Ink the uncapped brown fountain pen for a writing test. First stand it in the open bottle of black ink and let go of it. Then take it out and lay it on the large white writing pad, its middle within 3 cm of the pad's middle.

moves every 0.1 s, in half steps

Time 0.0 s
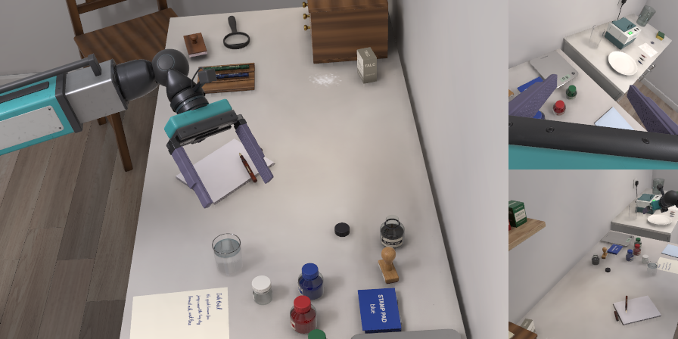C540 R470757538543555429422484440128e416723585

hold
R500500500508512487500
R500500500522528463500
R500500500533542445500
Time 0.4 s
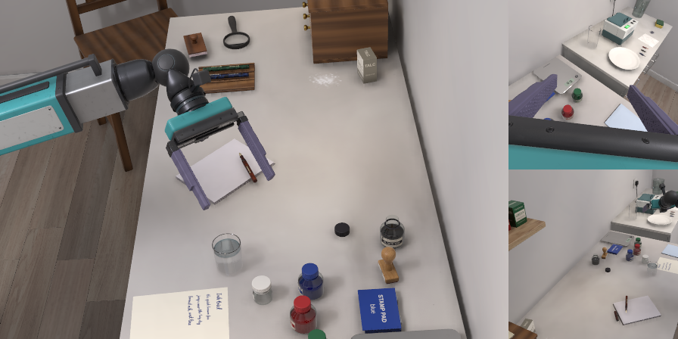C540 R470757538544555429413504450128e416723585

R500500500539548439500
R500500500541550438500
R500500500538550437500
R500500498538550437500
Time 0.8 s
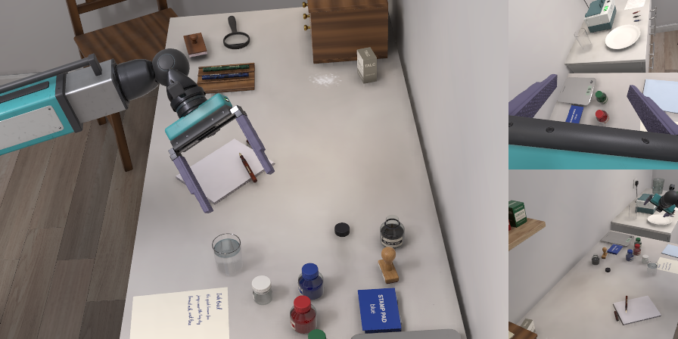C540 R470757538543555429416553490128e416723585

R500500500538548437500
R500500500540550436500
R500500500540550436500
R500500500540550436500
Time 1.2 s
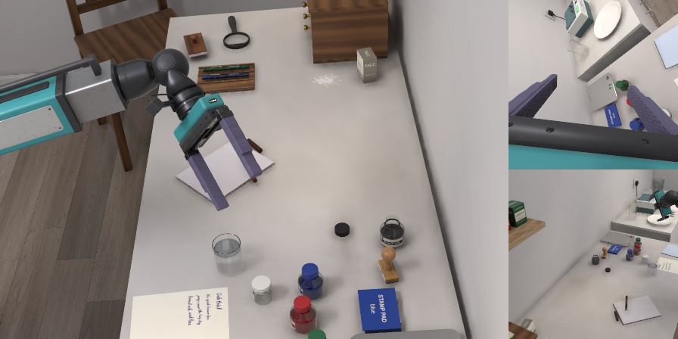C540 R470757538543555429453581535128e416723585

R500500500538550437500
R500500500538550437500
R502500500538550437500
R500500500540550436500
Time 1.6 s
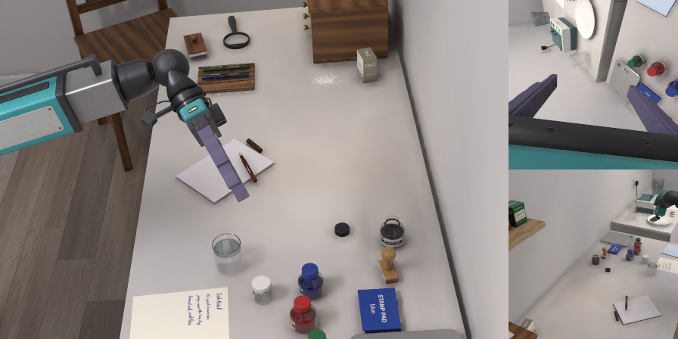C540 R470757538543555429510576564128e416723585

R500500500540550436500
R500500500540550436500
R500500500538550437500
R500500500538550437500
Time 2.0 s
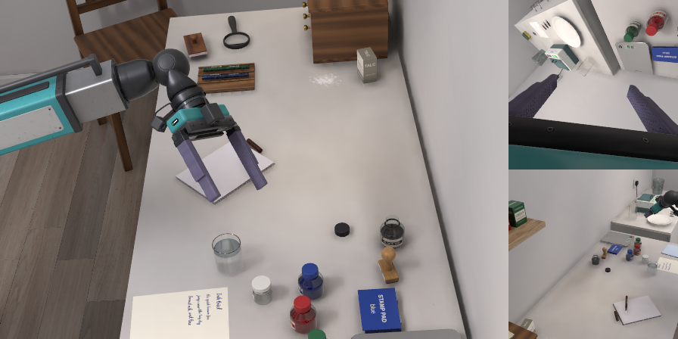C540 R470758538543555429563539568128e416723585

R501504506537544441500
R502518528534528463500
R501534552530510486500
R502540564532500498500
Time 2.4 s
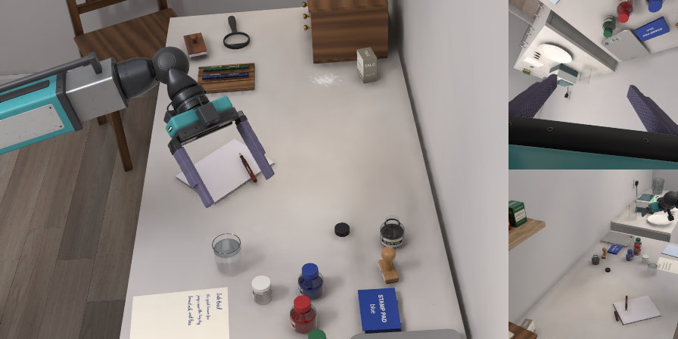C540 R470762545544562435579507560128e416723587

R502542566536496499500
R502542566540496499500
R503542568540498501500
R503542570541498503500
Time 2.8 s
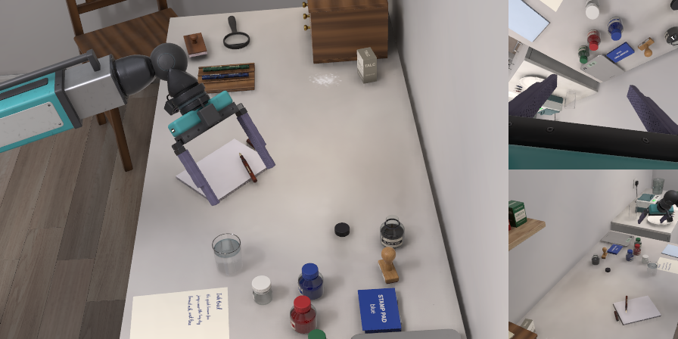C540 R471771560545577455579490561128e415722587

R501544572541496505500
R500546577541494507500
R500546581541496507492
R500548583539496509500
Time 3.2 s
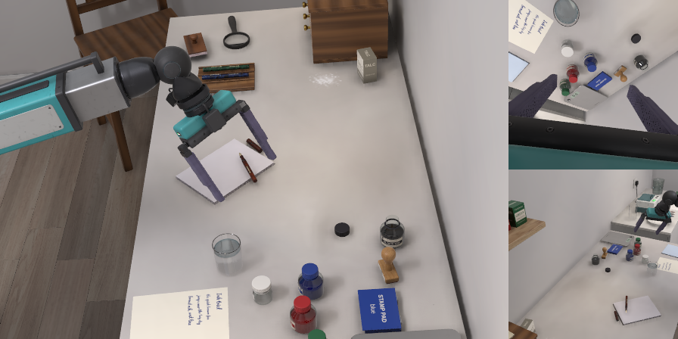C540 R471781576543588481578475558128e417723586

R499550587538496511477
R497552591538496515500
R498554595537496518464
R496558599535496520500
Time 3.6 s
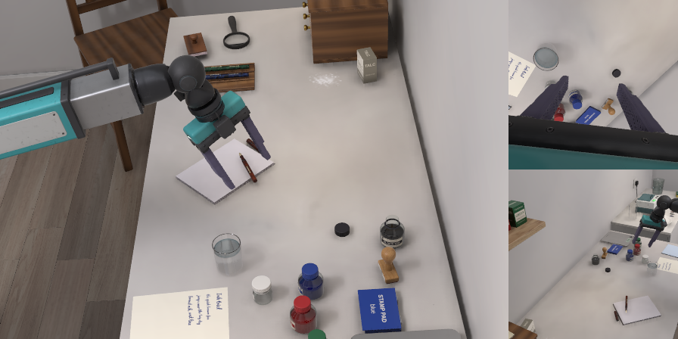C540 R471792595533594506579469553089e423728587

R497558603533498524483
R495560603532500526500
R495560603528502529483
R493560604522506533500
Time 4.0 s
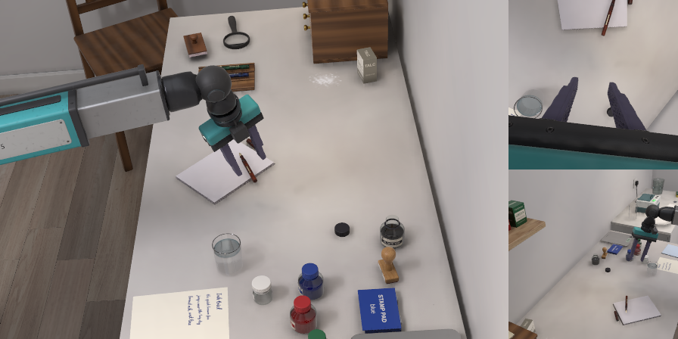C540 R470805617514596525585475546054e434738593

R493560604518508534491
R494558599514512534500
R493554592510514535500
R494548581506512530500
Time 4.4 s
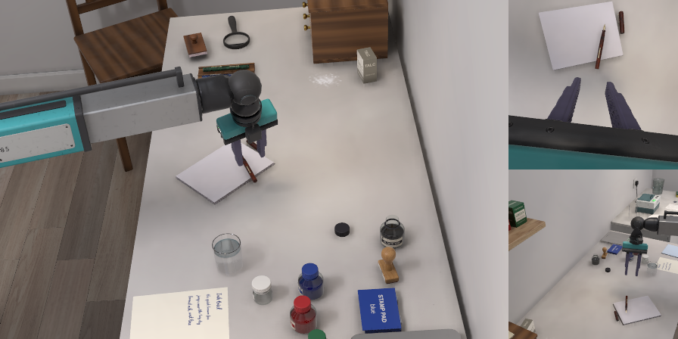C540 R469817637493594534593494536045e448749606

R497540569503510522500
R498530551
R500520532
R500510516502500500500
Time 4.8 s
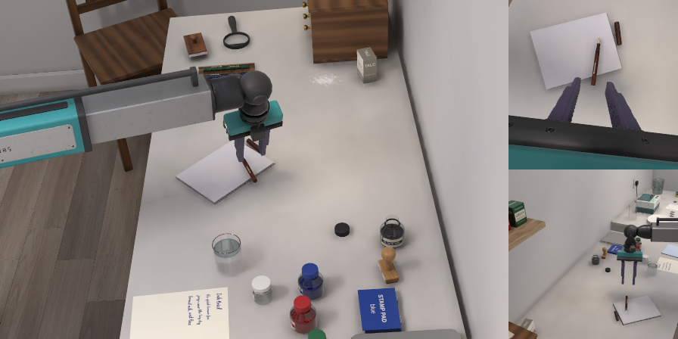C540 R469822647488593535594500533045e454756615

hold
R500500500
hold
R500500500500500500496
R501512504
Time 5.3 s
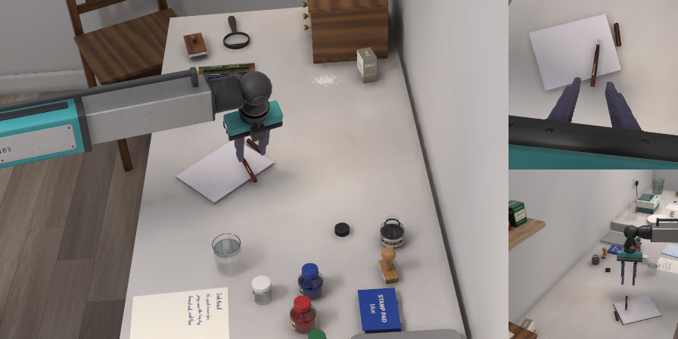C540 R469823647488593535594500533045e454756615

R497530510500500500486
R494552519
R495570525500500500497
R495572525
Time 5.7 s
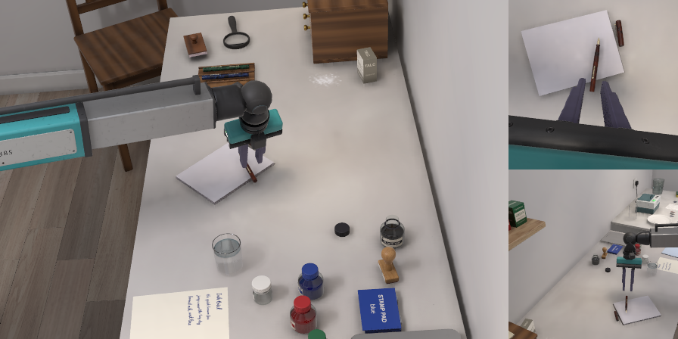C540 R468833651487593535594500533028e453765619

R495562521
R494544515
R497530510
R499518504
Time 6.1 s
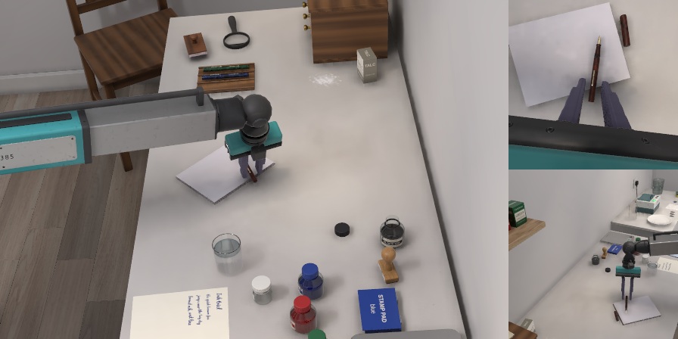C540 R467843654487593535594500533028e452774622

hold
R500500500
R500498500500500500472
R500500500
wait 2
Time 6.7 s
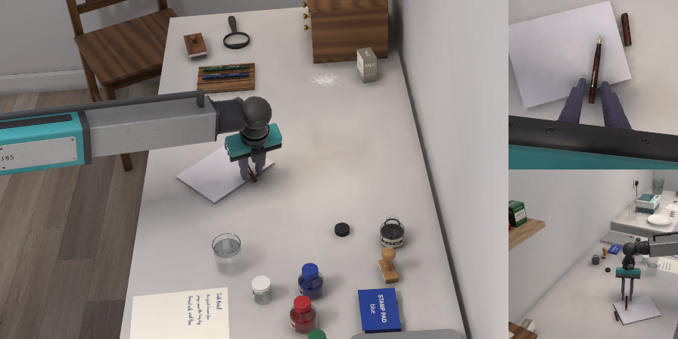C540 R467844655487593535594500533028e452775622

hold
hold
hold
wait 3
R505480495
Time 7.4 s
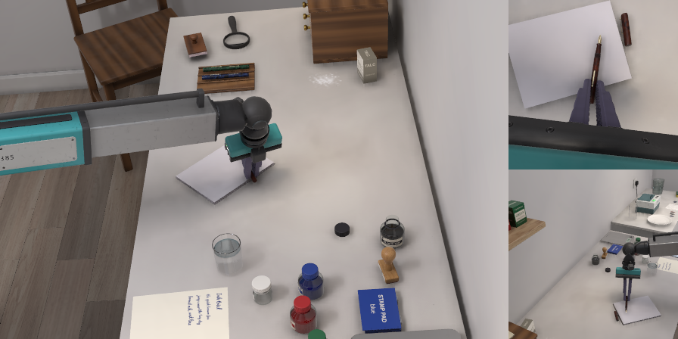C540 R467844654487593535594500533010e452775622

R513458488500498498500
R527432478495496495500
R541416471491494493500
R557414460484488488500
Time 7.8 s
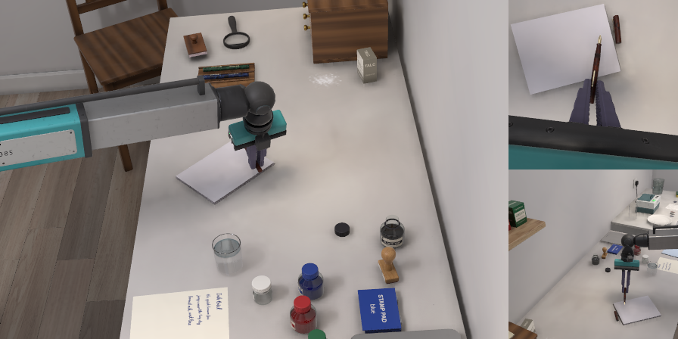C540 R472831650489594532593498536010e456763620

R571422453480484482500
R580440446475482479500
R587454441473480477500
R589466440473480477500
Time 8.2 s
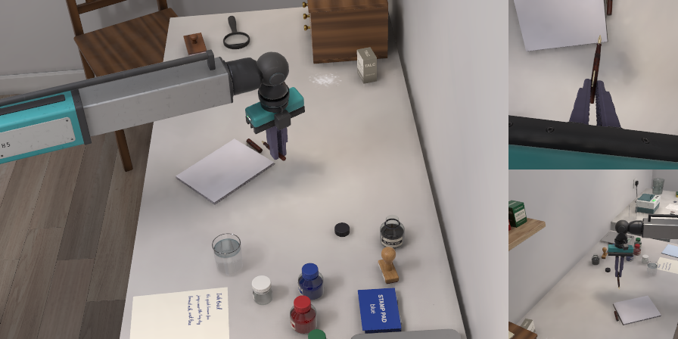C540 R488818639500599515587493548010e464748621

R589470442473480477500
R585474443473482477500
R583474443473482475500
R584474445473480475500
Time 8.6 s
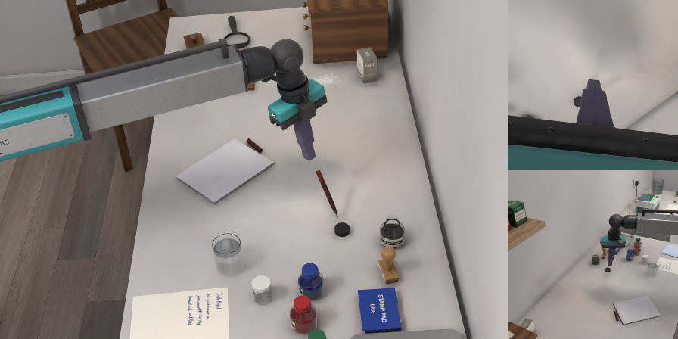C540 R506812627515599497578490562000e472743622

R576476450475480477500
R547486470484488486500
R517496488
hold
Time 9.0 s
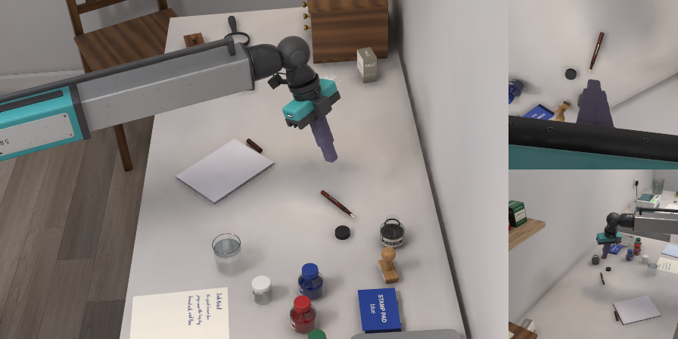C540 R517809620525596487571490570000e475742622

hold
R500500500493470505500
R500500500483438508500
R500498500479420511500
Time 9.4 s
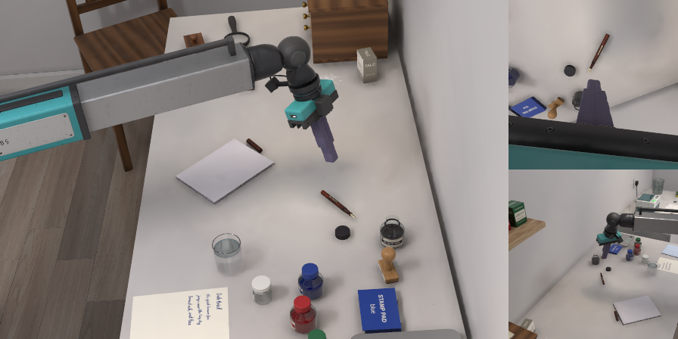C540 R517809620525596487555497583000e475742622

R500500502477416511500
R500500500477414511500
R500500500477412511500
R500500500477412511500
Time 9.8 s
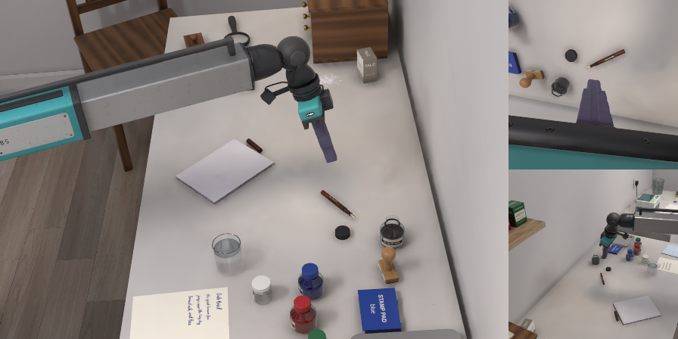C540 R517809620525596487496514599000e475742622

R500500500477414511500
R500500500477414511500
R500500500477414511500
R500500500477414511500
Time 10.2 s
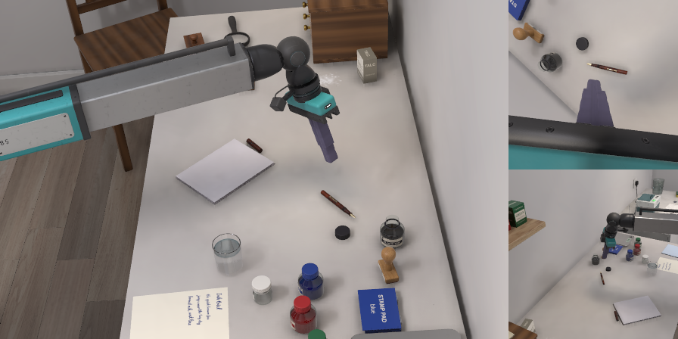C540 R517809620525596488438526574000e475742622

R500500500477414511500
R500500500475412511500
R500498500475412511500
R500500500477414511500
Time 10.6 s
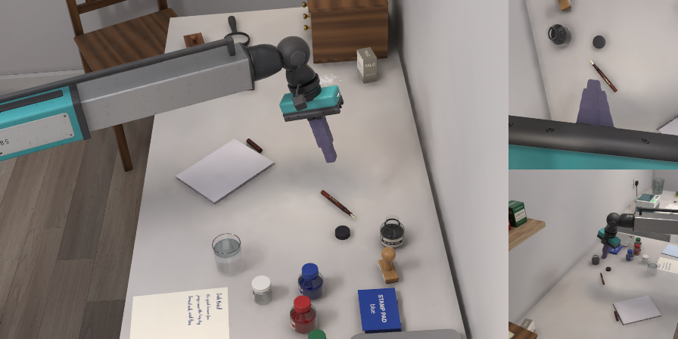C540 R517809620525596487405527517000e475742622

R500500500477414511500
R500502502477418511500
R494514517479442511500
R486530534479466509528
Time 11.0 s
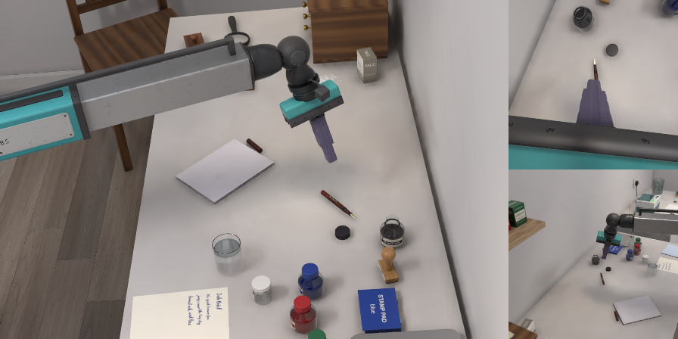C540 R516810621525596486409518462000e475743624

R481544545477478507500
R481552545475478509540
R484552536477480509540
R489544528481484506540
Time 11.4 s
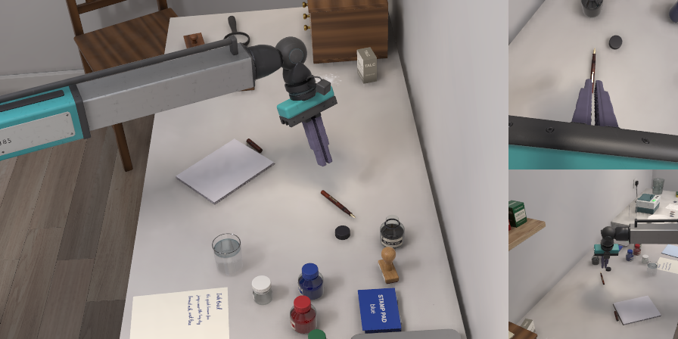C540 R513820630522594474416504446017e474753639

R491536521488490503528
R494528517
R497516510
R499506504
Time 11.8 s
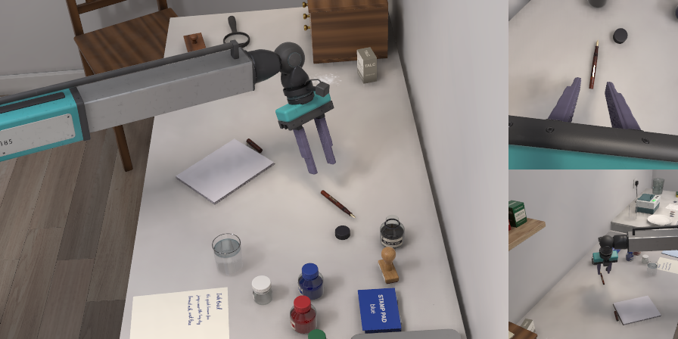C540 R511826634522593469419500442045e473759645

hold
hold
hold
R503518496500500500496
R507538491500500500486
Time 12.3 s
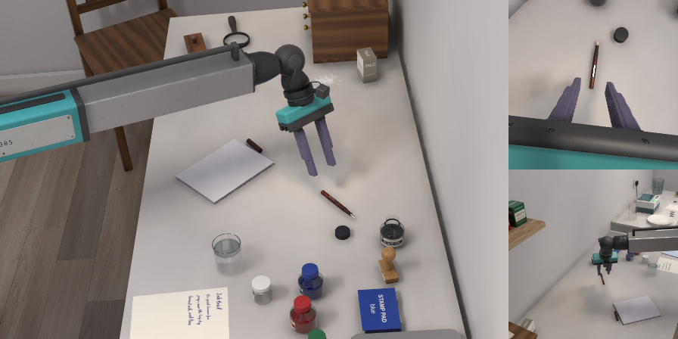C540 R512828633522593470419500442045e473760645

R512560484
R514568482500500500483
R512564482
R510550487
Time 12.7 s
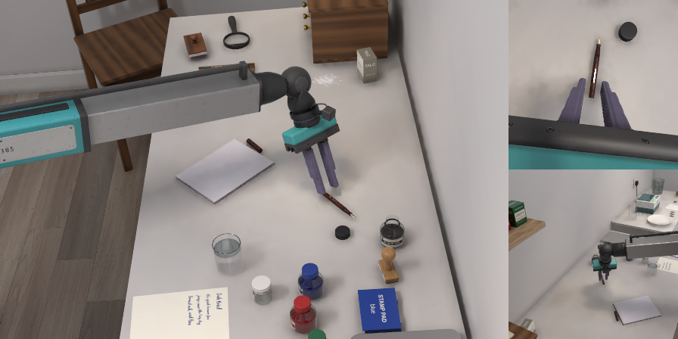C540 R514841630522593469419500442028e476772642

R507536489
R505524493
R501512496
hold
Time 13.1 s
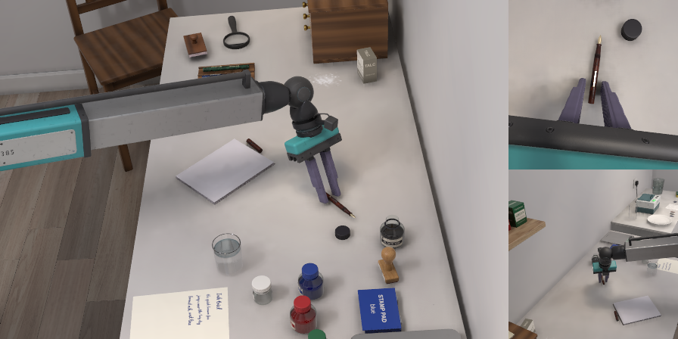C540 R515846628522593470419500442028e477777641

hold
R500500500500500500472
hold
hold
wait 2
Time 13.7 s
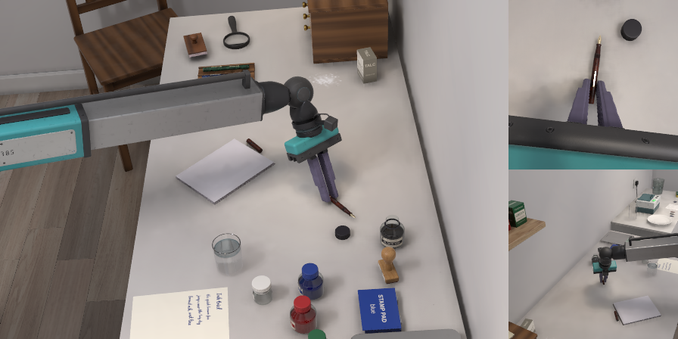C540 R515846628522593470419500442011e477777641

hold
hold
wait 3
R500480500
R500456500502502500500
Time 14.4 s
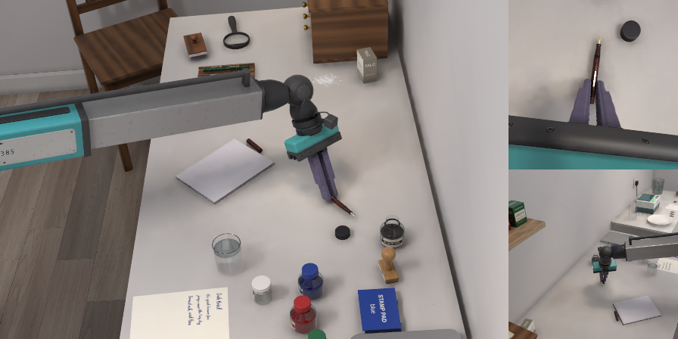C540 R515843628522593470419500442010e477776641

R498434496508510497500
R499424492516520496500
R498428488520526495500
R500438488522530495500
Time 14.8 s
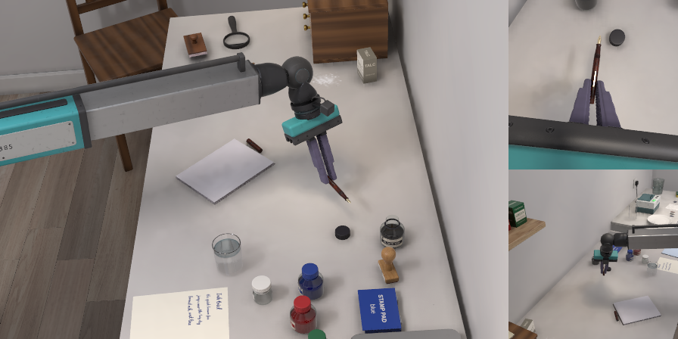C540 R515829627521595477411509455010e477762635

R502448488524532495500
R507452489524532495500
R509458489523530493500
R509462489523530493500
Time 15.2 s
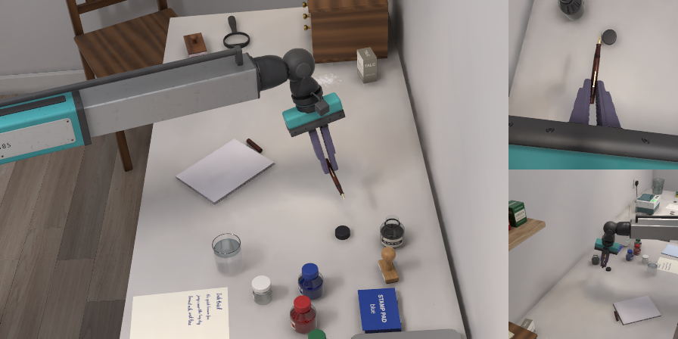C540 R516819624521597489404519479010e477751626

R511468489524530495500
R513472488524530495500
R517478488523532493500
R517482488523532493500
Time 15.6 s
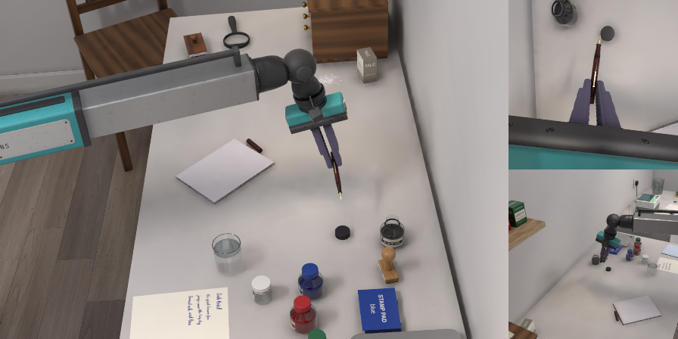C540 R519814622524597500403524505010e478746617

R518482484524530495500
R520482483524530495500
R522484483523530493500
R524484483523530493500
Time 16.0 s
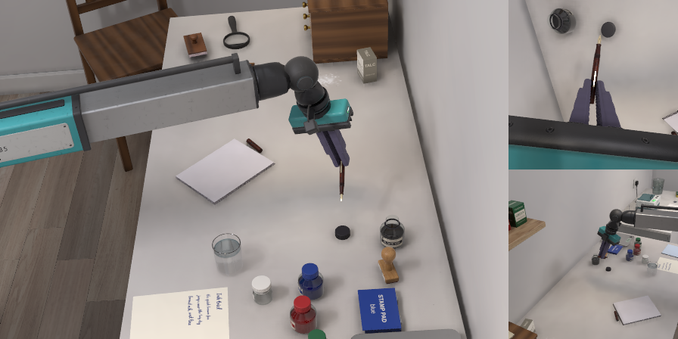C540 R523810618530595511408525530010e478744607

R524484483523530493500
R527482478523532493500
R527484476523532493500
R529484476523530493500
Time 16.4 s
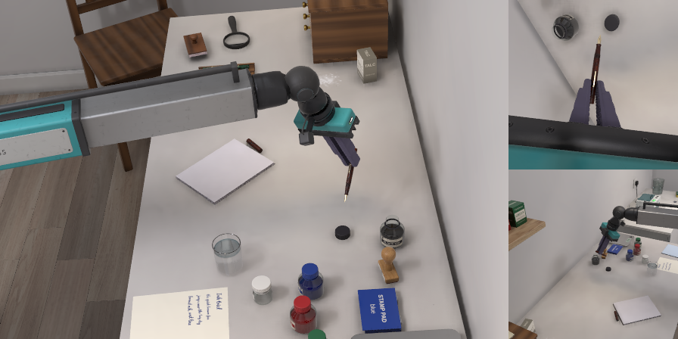C540 R529807614538591519419522554010e478744598

R531486472523530493500
R530488470524530495500
R530488468524530495500
R532488468523530493500
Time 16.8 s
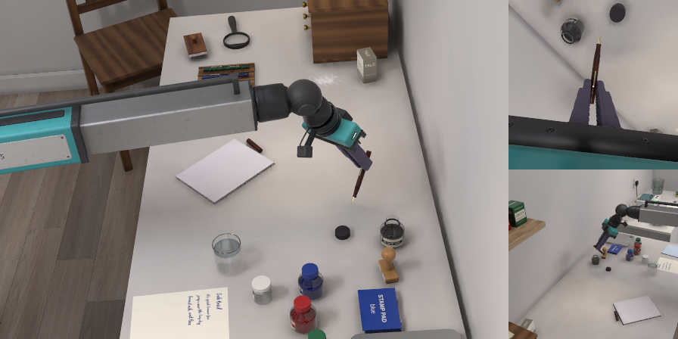C540 R535804608546585525434514574010e478744589

R532490466523532493500
R531492462523530493500
R530492464519526494500
R526494466518524496500
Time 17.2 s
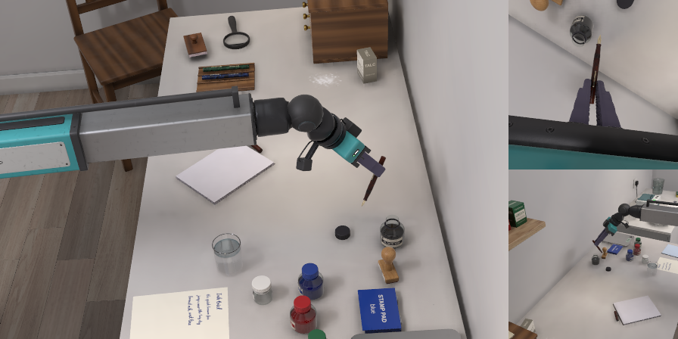C540 R542802600555579527451504587010e478747580

R519496475514518496500
R512498484508512497500
R505498493
hold
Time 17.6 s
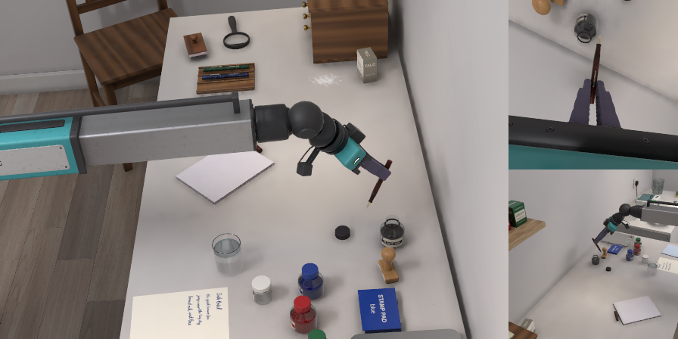C540 R544802597558577527458500591010e478748577

R500498498500500500500
hold
R500500500
R508500499502500498500
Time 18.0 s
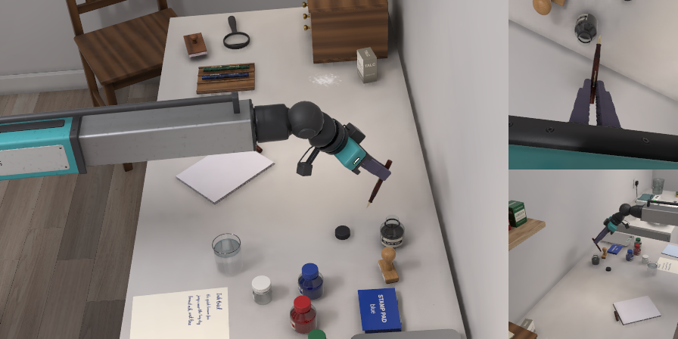C540 R544802597559577527458500591010e478748577

R520502495503500496500
R533502492507500489500
R543500489510500481500
R541506487511500478500
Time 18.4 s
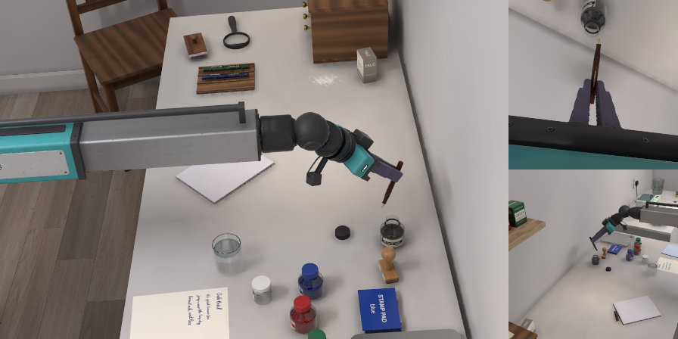C540 R551802595566569531458500591010e480752574

R530520486509500479500
R516534486506500483500
R500544488
R489548491502500498500
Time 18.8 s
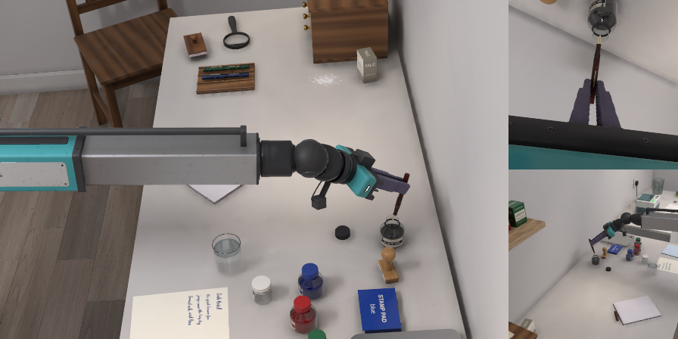C540 R553810592572561533458500591010e479763569

R485550494
R485550494
R487548496
R489544495
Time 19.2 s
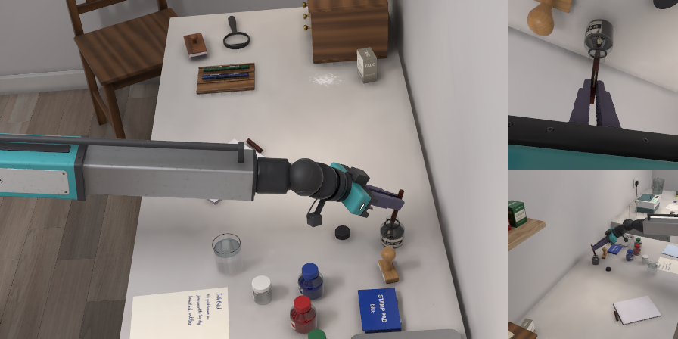C540 R550820591572561534458500591010e476772568

R492532497
R494520497500500500540
R498510498500500500540
R500502500500500500540
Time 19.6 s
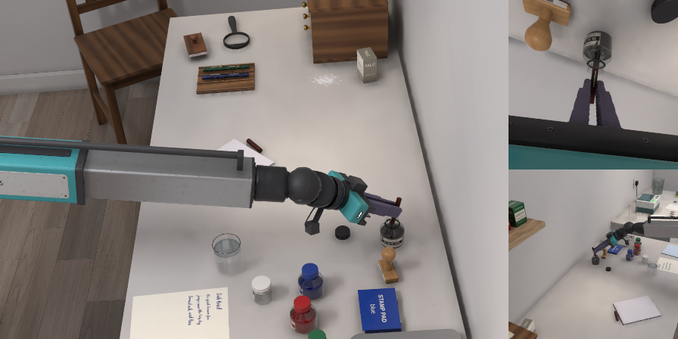C540 R550824591572561534458500591010e475777567

R500500500500500502540
R500500500500500500540
R500500500500500500535
hold
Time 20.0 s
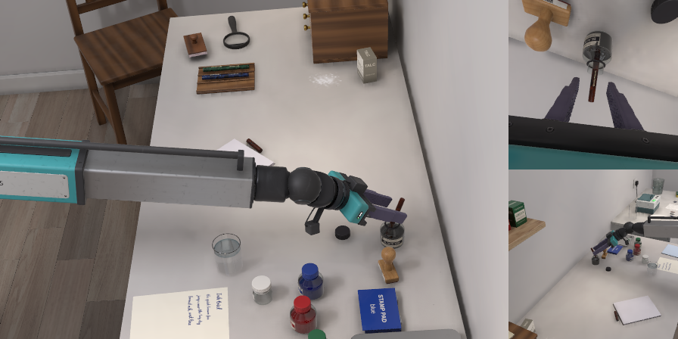C540 R549824591571561534458499591050e475777567

hold
hold
hold
hold
hold
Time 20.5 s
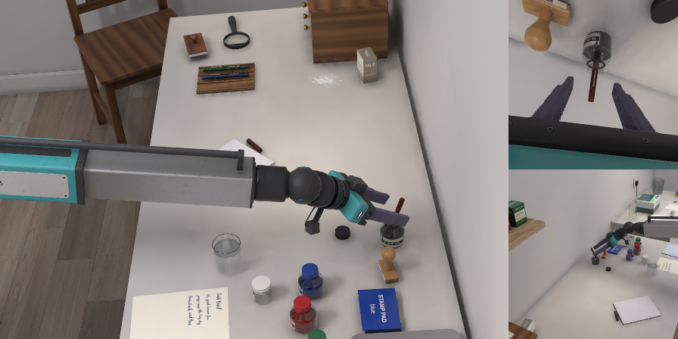C540 R549824591571561534458499591071e475777567

R494492497499500504504
R487484494495500509512
R481478490493500511500
R479478491492500513500
